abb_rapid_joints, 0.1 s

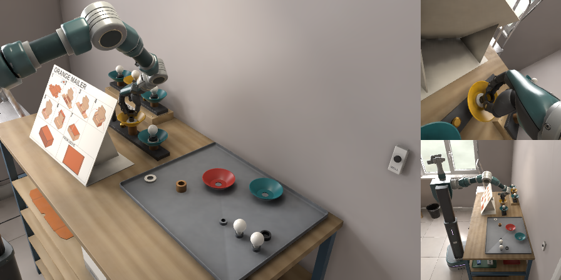R joints 51 125 -114 76 12 53 56, 91 -676 121, 11 -7 -99, 98 20 9, 23, tips 15 28 124, 24 65 125, 6 68 125, -10 43 57, -22 42 51. Torso joints 789. Base. Camera -927 173 787, 51 -68 -52, -79 -62 3
MoveAbsJ [51.4,124.8,-114.2,76.0,12.5,53.4,56.4], vmax, fine, tool0;
g_MoveTo 23.3;
Set_thumb [15.2,28.1,124.2];
Set_index [23.7,65.3,125.3];
Set_middle [6.2,67.5,125.1];
Set_ring [-9.8,43.1,56.7];
Set_little [-22.2,41.8,51.4];
Set_torso [789.3];
Set_base [0.0,0.0,0.0];

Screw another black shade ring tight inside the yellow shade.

MoveAbsJ [55.9,124.6,-117.8,75.7,13.9,52.5,52.6], vmax, fine, tool0;
g_MoveTo 9.1;
Set_thumb [15.2,31.1,123.2];
Set_index [23.7,64.3,125.3];
Set_middle [6.2,64.5,124.1];
Set_ring [-9.9,42.6,57.2];
Set_little [-21.1,41.7,51.9];
